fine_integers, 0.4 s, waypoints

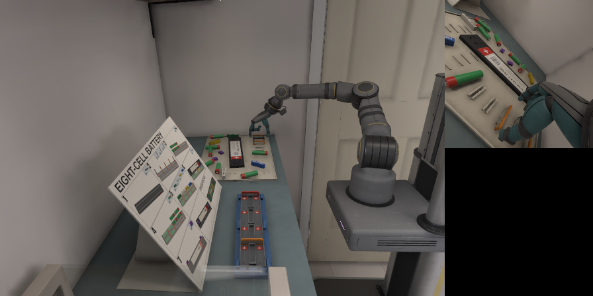R 417 -354 911, 0 0 -100, 100 1 0, 43, tips 13 1 104, 13 77 105, 5 36 62. Base. Camera 461 853 1389, 9 -91 -41, -100 -8 -6
41684,-35406,91058,-22121,-22301,-20,4272,1251,148,10443,1272,7739,10547,514,3621,6244,0,0,0

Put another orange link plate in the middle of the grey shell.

41690,-35291,88195,-22118,-22300,-19,4278,1245,161,10445,1273,7719,10550,516,3626,6219,2,4,0
